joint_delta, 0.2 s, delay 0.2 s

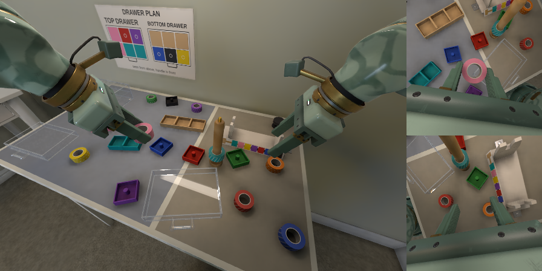R joints 108 47 -70 117 -112 101 -33, 511 -121 132, 10 38 -92, 96 -28 -1, 61. L joints 111 65 -66 134 -112 95 -7, 473 183 161, 33 -38 -87, -77 -64 -1, 45. Torso joints 138. Base. Head 8 45. Camera 247 12 389, 70 10 -70, 14 -99 0

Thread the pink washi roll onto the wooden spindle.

R503496497495500505498500 L568288478385444557576497 B500500500
